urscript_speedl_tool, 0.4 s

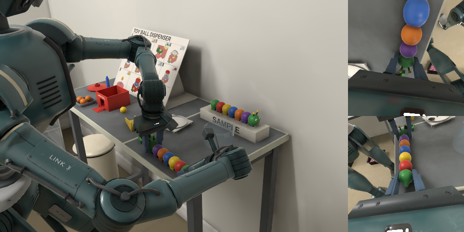R 7 551 787, -54 54 65, 77 -1 64, 33. L -99 553 938, -10 98 17, -86 1 -52, 37. Base. Camera 574, -2 43 90, 100 5 0

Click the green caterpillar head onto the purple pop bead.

speedl(in_tool([-0.013, -0.002, -0.015, 0.00, -0.03, 0.01]), a=5) # right
rq_move(149) # right
speedl(in_tool([-0.011, 0.002, 0.005, 0.00, -0.06, -0.02]), a=5) # left
rq_move(139) # left
set_base([0.000, 0.000, 0.000])
